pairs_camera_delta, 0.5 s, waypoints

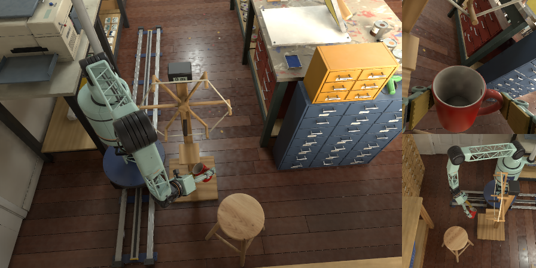R 19 214 1528, 59 -23 77, 76 -17 -63, 113. Camera 2117, -3 -56 -83

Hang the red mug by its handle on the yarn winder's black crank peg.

position x=-89 y=-122 z=-13 rotation rx=-2.8 ry=+14.1 rz=-33.0 grip=-14
